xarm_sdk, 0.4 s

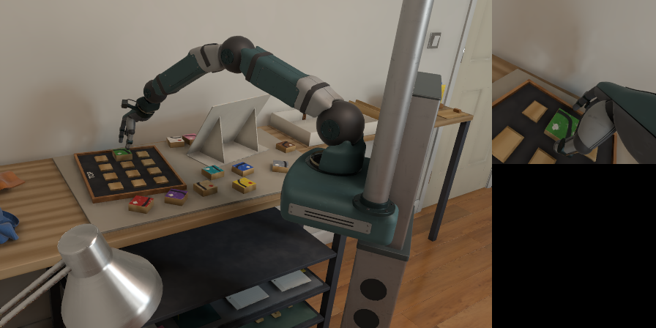R 794 -176 76, 13 29 -95, 76 -64 -9, 43, tips 15 7 124, 15 87 126, 6 44 74. Base. Camera -82 1109 708, 29 -86 -41, -93 -35 8
arm.set_servo_cartesian([794.1, -176.2, 75.5, -174.6, -17.6, 48.0])
arm.set_gripper_position(381)
arm.move_thumb(14.6, 7.3, 124.5)
arm.move_index(15.2, 86.9, 125.6)
arm.move_middle(6.5, 43.9, 73.8)
base.move(0.0, 0.0, 0.0)

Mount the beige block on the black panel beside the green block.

arm.set_servo_cartesian([739.6, -163.9, 83.8, -166.2, -0.6, 73.9])
arm.set_gripper_position(388)
arm.move_thumb(14.7, 6.7, 124.5)
arm.move_index(15.2, 87.4, 125.6)
arm.move_middle(6.5, 43.9, 73.9)
